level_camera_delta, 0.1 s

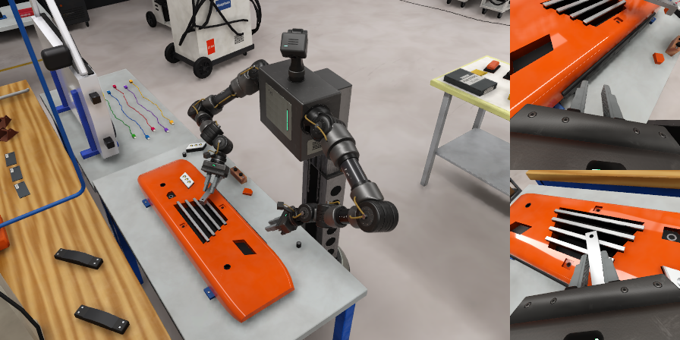R -252 1224 1377, -31 63 -71, -91 0 40, 23. L 8 1264 1193, -71 63 31, 40 1 92, 26. Base. Camera 1344, -3 63 78, 100 4 0

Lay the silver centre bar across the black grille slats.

R485500461500520500478 L551514485500489500500 B500500500
